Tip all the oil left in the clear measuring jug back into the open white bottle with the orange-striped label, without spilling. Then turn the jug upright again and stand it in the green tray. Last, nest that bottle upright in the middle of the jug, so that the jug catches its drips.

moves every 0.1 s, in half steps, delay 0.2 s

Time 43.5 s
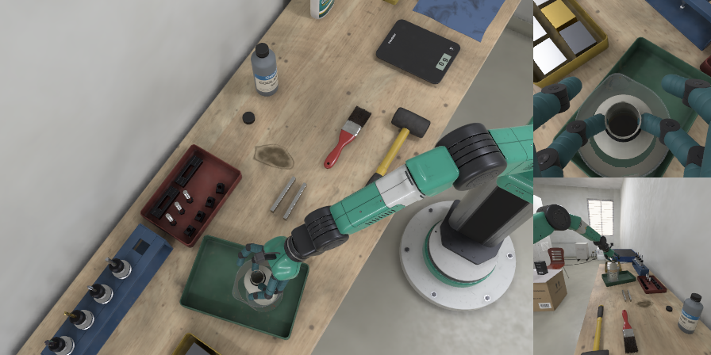C568 R466800309435572476466500594066t518459647i518541646m482522644r482479644e573726348

R500502500m500515502r500485502
Rm500513500r500487500
Rm500510499r500489499
Rm500506500
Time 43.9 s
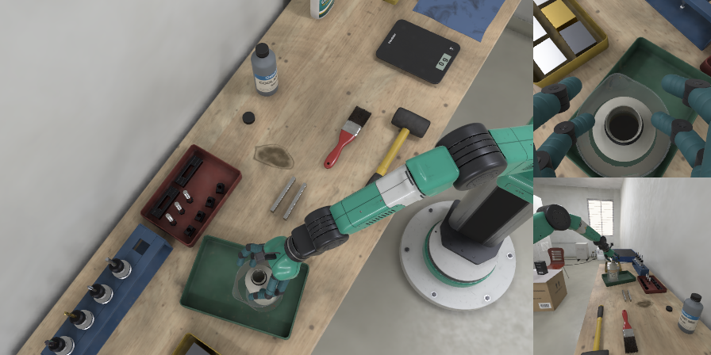C568 R466800309435572476466500594066t518459647i518541646m482538647r482462647e573726348

Rr500497500
hold
hold
R508490503t500487500i500513500m500508500r500492500
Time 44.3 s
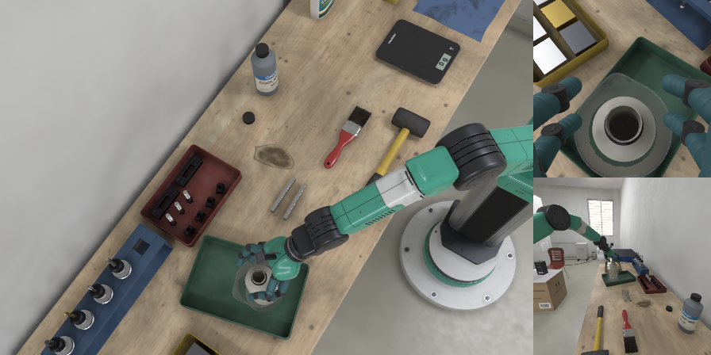C568 R466800309435572476466500594066t518459646i518541646m482546647r482454646e572726348

R518480506t500475500i500525500m500520500r500480500
R530462510t500470500i500530500m500525500r500474500
R539454514t500481500m500520499r500480500
R547442517i500511499m500511499
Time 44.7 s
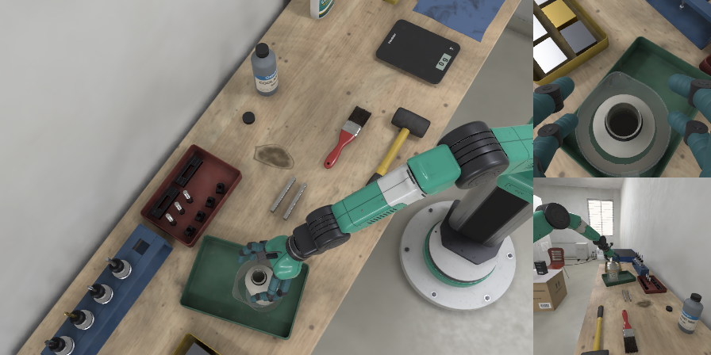C568 R468798310435572476466500594100t518442647i518557647m482559647r482442647e575722349

R551438518t500495500r500497500
R550438517
R544448515t500499499
R532462511
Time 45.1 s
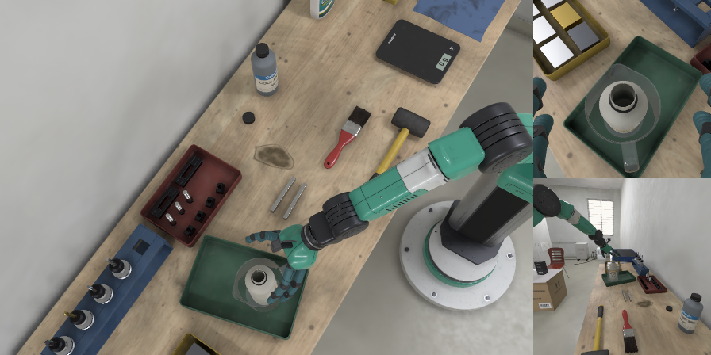C568 R479785314434572476466500594126t518425647i518574646m482574646r482426647e584709352

R521474508t500501500
R511486506
hold
R500500500
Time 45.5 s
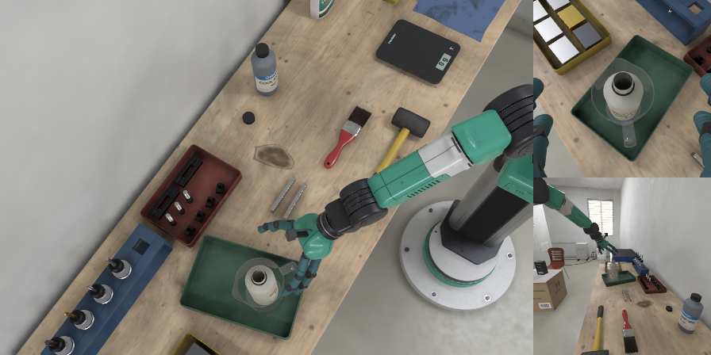C568 R484779316435572476466500594126t518426647i518574646m482574646r482426647e590703354

hold
hold
hold
hold
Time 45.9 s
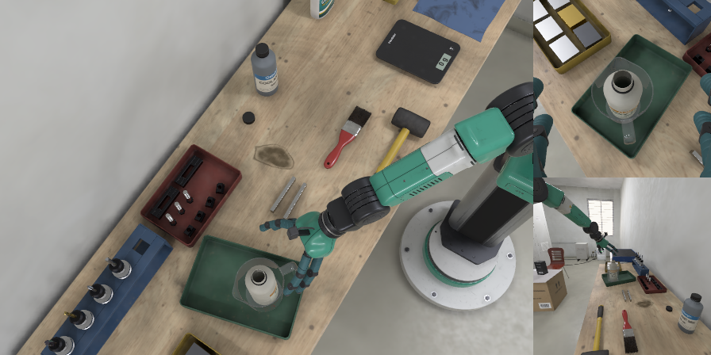C568 R484779316435572476466500594126t518426647i518574646m482574646r482426647e590703354

hold
hold
hold
hold
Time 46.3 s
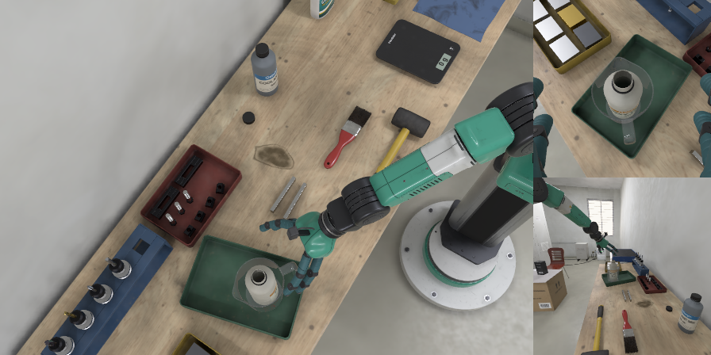C568 R484779316435572476466500594126t518426647i518574646m482574646r482426647e590703354

hold
hold
hold
hold
